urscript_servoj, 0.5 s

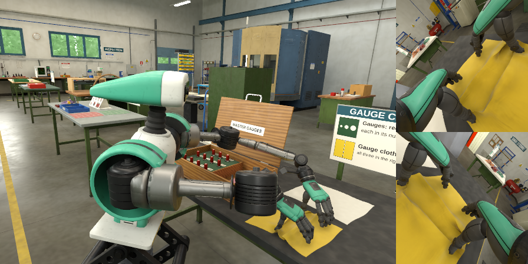R joints 100 5 -109 88 -127 85 -66, 529 57 17, 8 -2 -100, 92 -39 8, 92, tips 15 -6 124, 21 101 126, 4 101 125, -13 102 122, -28 101 104. L joints 89 39 -92 61 123 -53 -59, 636 167 18, 4 -8 -100, -39 92 -8, 95, tips 15 8 124, 21 -101 126, 4 -101 126, -13 -102 122, -28 -101 104. Torso joints 228. Base. Camera 257 -743 573, -9 96 -25, 99 10 3
servoj([1.7484, 0.0887, -1.8959, 1.5438, -2.2230, 1.4890, -1.1521]) # right
rq_move(10) # right
set_thumb([0.015, -0.006, 0.124]) # right
set_index([0.021, 0.101, 0.126]) # right
set_middle([0.004, 0.101, 0.125]) # right
set_ring([-0.013, 0.102, 0.122]) # right
set_little([-0.028, 0.101, 0.104]) # right
servoj([1.5547, 0.6741, -1.6111, 1.0654, 2.1500, -0.9178, -1.0349]) # left
rq_move(4) # left
set_thumb([0.015, 0.008, 0.124]) # left
set_index([0.021, -0.101, 0.126]) # left
set_middle([0.004, -0.101, 0.126]) # left
set_ring([-0.013, -0.102, 0.122]) # left
set_little([-0.028, -0.101, 0.104]) # left
set_torso([0.228])
set_base([0.000, 0.000, 0.0000])

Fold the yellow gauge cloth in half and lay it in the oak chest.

servoj([1.7479, 0.0952, -1.9044, 1.5377, -2.2319, 1.4795, -1.1581]) # right
rq_move(6) # right
set_thumb([0.013, -0.007, 0.123]) # right
set_middle([0.004, 0.102, 0.125]) # right
servoj([1.5434, 0.6593, -1.6023, 1.0457, 2.1570, -0.9135, -1.0499]) # left
rq_move(45) # left
set_thumb([0.014, -0.002, 0.126]) # left
set_little([-0.028, -0.100, 0.105]) # left
set_base([0.000, 0.000, 0.0005])
